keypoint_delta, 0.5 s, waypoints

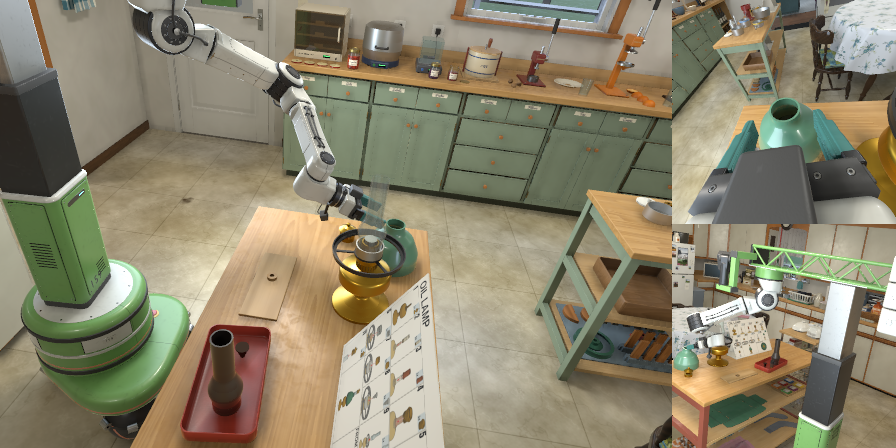R 183 677 1061, 91 42 5, 5 0 -100, 80. Base. Camera 840, 5 56 83, 100 -9 0

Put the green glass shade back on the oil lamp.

R563529504500501499500501499 B500500500
